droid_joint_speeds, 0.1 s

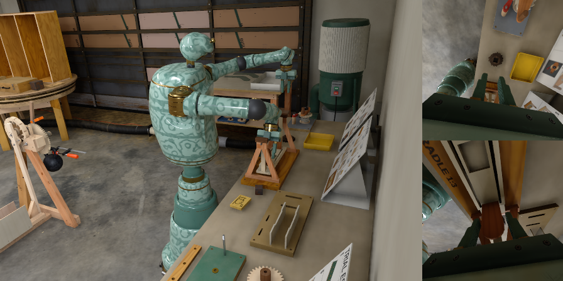R joints 91 6 -112 86 129 -114 45, 401 -72 120, -12 -41 -90, 96 -28 0, 55. L joints 95 60 -79 83 134 -127 -37, 500 410 306, 0 0 -100, 96 -28 0, 24. Torso joints 406. Base. Camera 437 -1552 872, -19 89 -41, 98 17 -7

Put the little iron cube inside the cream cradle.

[0.29, 0.04, 0.03, 0.17, 0.30, -0.09, 0.09, 0.50, 0.00, 0.01, 0.00, 0.01, 0.00, 0.00, 0.00, 0.78, 0.000, 0.000, 0.000, 0.00]
